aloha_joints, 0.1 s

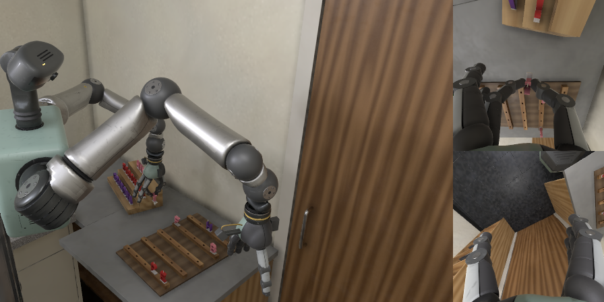R joints 128 -11 112 97 71 35 95, 501 -452 1297, 0 0 -100, 0 100 0, 126, tips 0 -75 145, 23 74 147, 0 74 147, -23 74 147. L joints 90 60 -114 98 -68 0 -40, 474 381 1006, -6 -2 -100, 97 22 -6, 5, tips 0 11 145, 23 -77 145, 0 -11 146, -23 -78 145. Torso joints 931. Base. Camera 101 -1130 2006, 38 81 -45, 92 -40 5
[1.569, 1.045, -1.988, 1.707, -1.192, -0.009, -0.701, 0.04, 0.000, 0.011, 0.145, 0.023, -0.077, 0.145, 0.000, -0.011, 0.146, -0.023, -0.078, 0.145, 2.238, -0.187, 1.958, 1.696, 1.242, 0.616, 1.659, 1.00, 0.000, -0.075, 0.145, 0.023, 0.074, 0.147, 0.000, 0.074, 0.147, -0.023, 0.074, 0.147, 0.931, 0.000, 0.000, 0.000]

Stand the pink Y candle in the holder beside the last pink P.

[1.590, 1.095, -1.992, 1.607, -1.211, 0.036, -0.862, 0.00, 0.000, 0.003, 0.141, 0.023, -0.077, 0.145, 0.000, 0.002, 0.140, -0.023, -0.078, 0.145, 2.237, -0.187, 1.959, 1.695, 1.241, 0.615, 1.659, 1.00, 0.000, -0.075, 0.145, 0.023, 0.074, 0.147, 0.000, 0.074, 0.147, -0.023, 0.074, 0.147, 0.931, 0.000, 0.000, 0.000]
